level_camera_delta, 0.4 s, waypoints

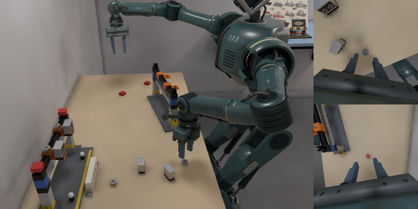R -195 478 1352, 7 97 -25, -96 0 -26, 43. L 101 672 797, 0 100 0, 63 0 78, 43. Base. Camera 734, -1 51 86, 100 1 0

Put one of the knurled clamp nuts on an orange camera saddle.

R500499500 L498545500500500500500 B500500500
